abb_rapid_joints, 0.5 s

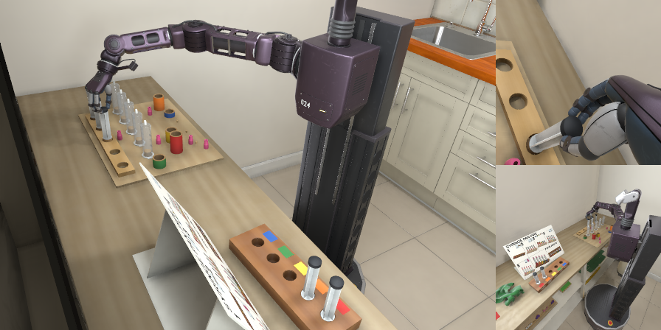R joints 95 75 -106 48 128 -57 -54, 487 -562 140, 0 1 -100, 96 26 0, 23, tips 13 20 104, 20 56 105, 5 56 105, -8 34 55, -17 33 50. Torso joints 638. Base. Camera 1055 584 765, -62 -55 -56, -69 72 6
MoveAbsJ [94.5,74.5,-105.7,47.5,128.1,-57.2,-53.7], vmax, fine, tool0;
g_MoveTo 22.6;
Set_thumb [12.8,20.4,104.4];
Set_index [20.0,55.6,105.2];
Set_middle [5.1,55.7,105.3];
Set_ring [-8.2,33.9,55.4];
Set_little [-17.4,32.8,49.8];
Set_torso [637.7];
Set_base [0.0,0.0,0.0];

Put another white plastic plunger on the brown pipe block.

MoveAbsJ [104.5,77.7,-104.2,56.9,116.5,-62.5,-42.1], vmax, fine, tool0;
g_MoveTo 5.6;
Set_thumb [13.8,38.4,99.3];
Set_index [18.8,46.9,102.9];
Set_middle [5.1,46.9,102.0];
Set_ring [-8.2,33.8,50.9];
Set_little [-16.6,32.9,47.0];
Set_base [0.1,0.1,0.0];
